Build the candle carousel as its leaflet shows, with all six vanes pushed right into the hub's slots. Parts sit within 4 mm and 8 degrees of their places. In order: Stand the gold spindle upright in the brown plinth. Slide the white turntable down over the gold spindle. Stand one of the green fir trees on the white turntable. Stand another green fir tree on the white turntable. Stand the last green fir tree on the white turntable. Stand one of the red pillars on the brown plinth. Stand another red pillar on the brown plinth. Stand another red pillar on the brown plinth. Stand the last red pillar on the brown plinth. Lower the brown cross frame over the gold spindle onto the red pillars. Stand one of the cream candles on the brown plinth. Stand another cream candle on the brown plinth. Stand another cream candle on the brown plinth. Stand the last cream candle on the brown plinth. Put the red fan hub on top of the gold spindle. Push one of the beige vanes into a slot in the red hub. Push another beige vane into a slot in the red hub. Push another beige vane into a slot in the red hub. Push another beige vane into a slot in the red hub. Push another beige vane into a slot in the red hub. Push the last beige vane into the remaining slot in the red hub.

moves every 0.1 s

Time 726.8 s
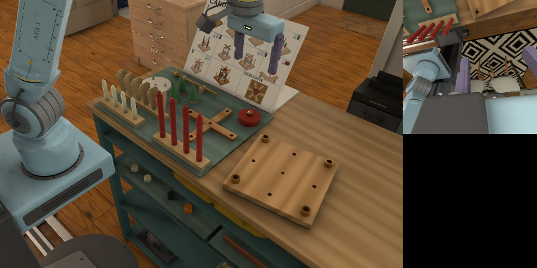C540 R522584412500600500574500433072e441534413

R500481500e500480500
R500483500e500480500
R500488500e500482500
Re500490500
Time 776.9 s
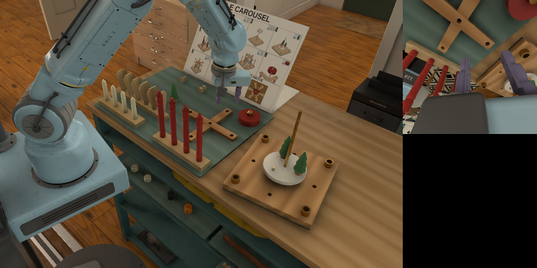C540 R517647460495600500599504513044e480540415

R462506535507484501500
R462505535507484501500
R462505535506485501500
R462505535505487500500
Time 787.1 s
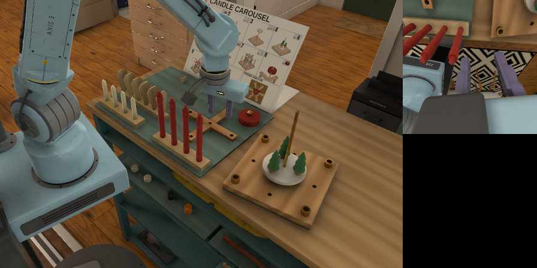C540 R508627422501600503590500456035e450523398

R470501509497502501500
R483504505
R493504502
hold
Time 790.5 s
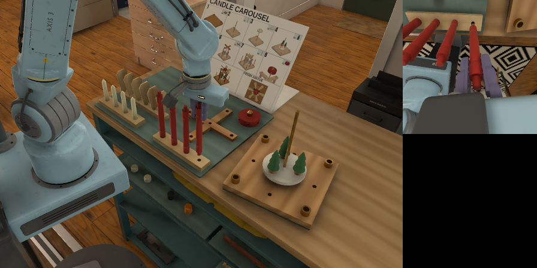C540 R500633425500600500589500454016e449522400

R502499499
R509495496
R518492491
R530490485500501500500
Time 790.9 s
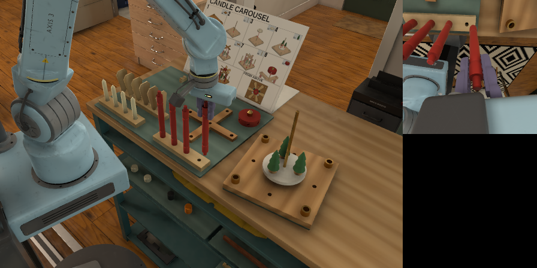C540 R505631422500600500589500454016e450523399

R539490480
R545491476500501500500
R546492474500501500500
R546493474500502500500e526516482
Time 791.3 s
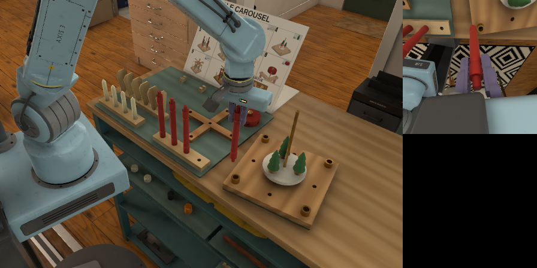C540 R525626411500600500588500452016e459528393

R546494474500502500500e527518482
R547495474500502500500e528521485
R547497476500502500500
R549500479500502500500
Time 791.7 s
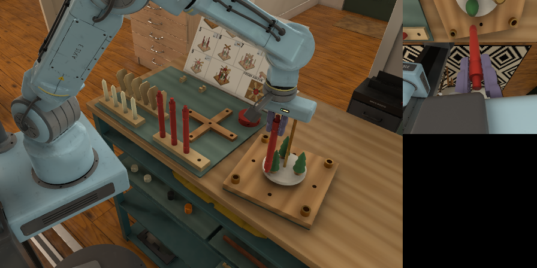C540 R543624401499600500586501450016e472537386

R550503484499502500500
R551508494499502499500
R550514502500502499500
R544519509
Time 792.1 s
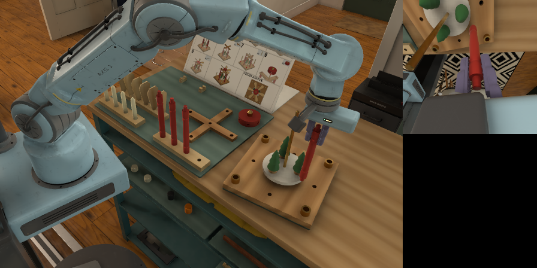C540 R567629397499600500585501447016e488551386

R536522512500501500500
R522518511
R511513506
R504507502
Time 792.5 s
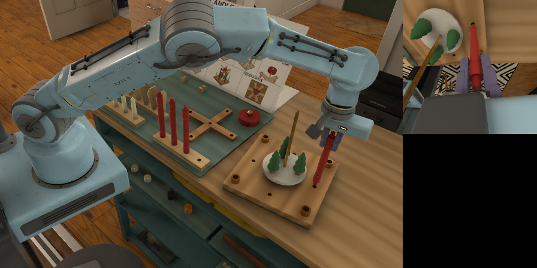C540 R575635401499600500584501446016e498563390

hold
hold
hold
R499501501
R499503501
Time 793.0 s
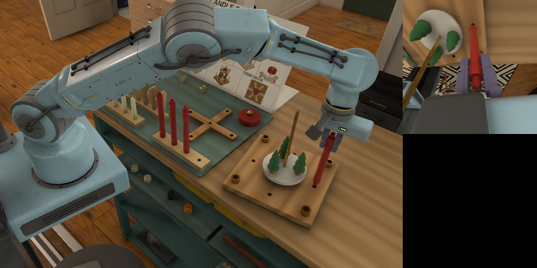C540 R576636401499600500584501446016e498563390

R500504500
R500505500
R500506500
R500507500
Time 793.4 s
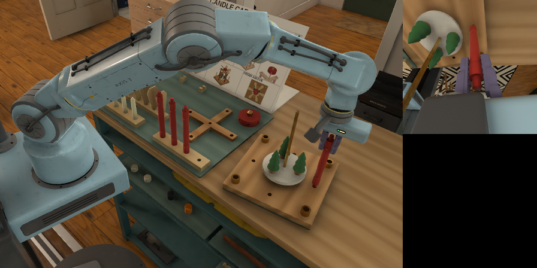C540 R576638401500600500584500446016e499564390

R500509500
R500509500
R500505500
hold
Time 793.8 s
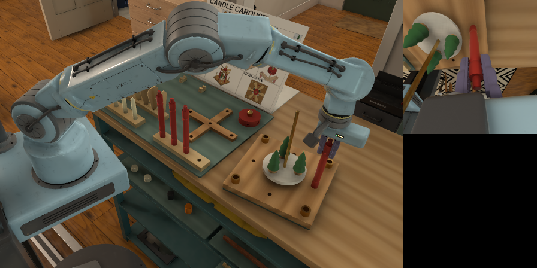C540 R576641401500600500584500446016e499565390

hold
R500501500500500500510
hold
hold
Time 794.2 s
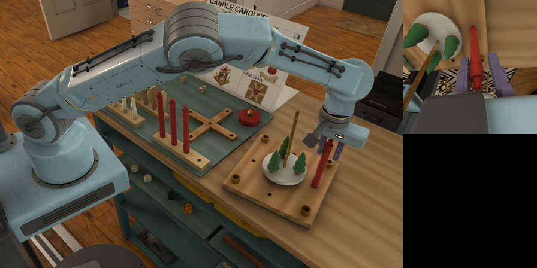C540 R576642401500600500584500446026e499565390

hold
R499493501
R498482501
R498472501500500500508
